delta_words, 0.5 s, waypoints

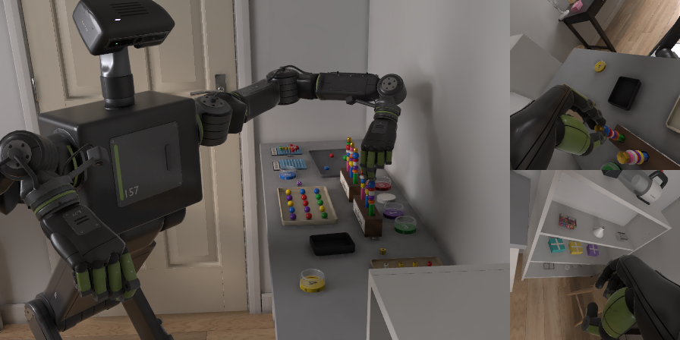R -218 420 674, 1 100 0, 82 -1 -57, 13, tips 17 27 106, 18 67 107, 7 44 74, -10 40 66, -21 39 60. L 274 498 1337, 0 100 0, 47 0 88, 6, tips 16 -34 124, 24 -54 126, 6 -57 125, -10 -40 61, -21 -40 55. Base. Camera 660, -1 34 94, 100 4 0

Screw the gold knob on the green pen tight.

R right 1 open 1t500499500i500501501m500500500r500501500l500500499 L right 4 near 1 close 6t500497499i499501499m500501500r499498498l500499499 B500500500
